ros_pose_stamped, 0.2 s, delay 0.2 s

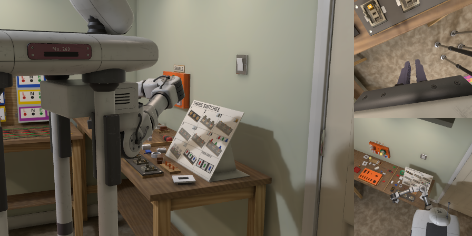R 413 475 950, 7 -5 -100, -39 -92 2, 14. Base. Camera -319 -981 1348, 61 78 -17, 79 -62 1
pose: {position: {x: 0.4131, y: 0.4751, z: 0.9497}, orientation: {x: 0.979, y: -0.199, z: 0.040, w: 0.020}}
gripper: {position: 0.0140}
base: {forward: 0.0000, left: 0.0000, turn_left: 0.000}

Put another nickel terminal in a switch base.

pose: {position: {x: 0.4129, y: 0.4753, z: 0.9496}, orientation: {x: 0.979, y: -0.199, z: 0.039, w: 0.020}}
base: {forward: -0.0029, left: 0.0230, turn_left: -0.014}
